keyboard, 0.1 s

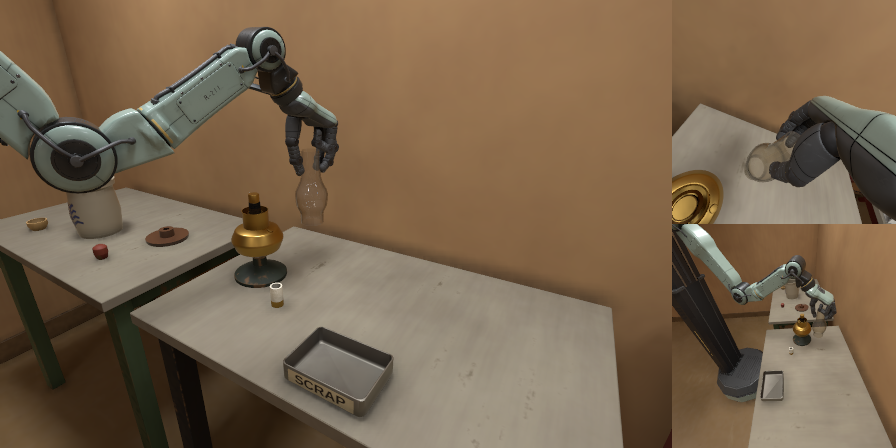R -58 195 820, -1 100 -1, 73 1 68, 37, tips 20 27 149, 31 83 150, 8 83 150, -14 52 67. Camera 463, 0 38 92, 100 1 0

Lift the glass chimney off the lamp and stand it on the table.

> d5 f23 w1 x15
